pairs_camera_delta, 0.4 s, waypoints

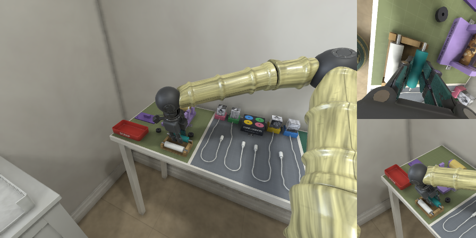R 2 76 690, 15 60 79, 40 -76 51, 25. Base. Head -25 34. Camera 496, 0 -83 -56

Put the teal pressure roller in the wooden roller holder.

position x=+1 y=+12 z=+9 rotation rx=+0.0 ry=-0.2 rz=+0.0 grip=-24 | base forward=+0 left=+0 turn_left=+0.0 | head pan=+0.1 tilt=+0.0
